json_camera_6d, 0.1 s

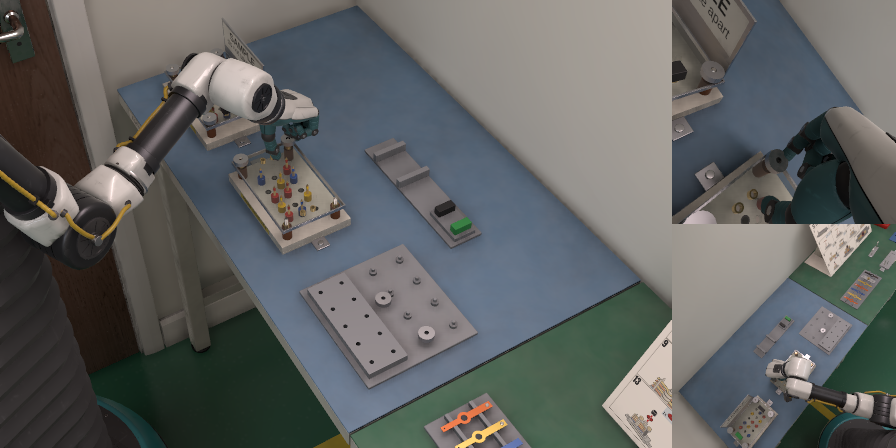R -83 -131 1587, 1 67 74, 57 -61 55, 23, tips 15 23 124, 14 78 126, 6 44 74, -10 40 66, -21 39 60. Base. Camera 1145, -1 -68 -74
{"arm": {"position": [-0.083, -0.131, 1.587], "rotation": [-0.825, -0.411, 0.389, 0.565, -0.615, 0.550], "gripper": 0.023, "thumb": [0.015, 0.023, 0.124], "index": [0.014, 0.078, 0.126], "middle": [0.006, 0.044, 0.074], "ring": [-0.010, 0.040, 0.066], "little": [-0.021, 0.039, 0.060]}, "base": [0.000, 0.000, 0.000]}

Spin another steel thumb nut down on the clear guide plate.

{"arm": {"position": [-0.085, -0.124, 1.582], "rotation": [-0.825, -0.411, 0.389, 0.566, -0.611, 0.554], "gripper": 0.006, "thumb": [0.015, 0.023, 0.124], "index": [0.016, 0.061, 0.123], "middle": [0.006, 0.044, 0.075], "ring": [-0.010, 0.040, 0.066], "little": [-0.021, 0.039, 0.060]}, "base": [0.000, 0.000, 0.000]}
